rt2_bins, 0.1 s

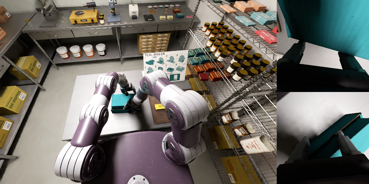R 388 10 96, 3 41 -91, 44 81 39, 70. L 569 -14 60, 3 -25 -97, 10 96 -24, 84. Base. Head -8 56. Camera 13 -10 901, 55 -8 -83, -14 -99 0

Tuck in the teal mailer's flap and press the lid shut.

0 128 128 127 128 128 128 64 128 128 128 128 128 128 26 128 128 128 128 128
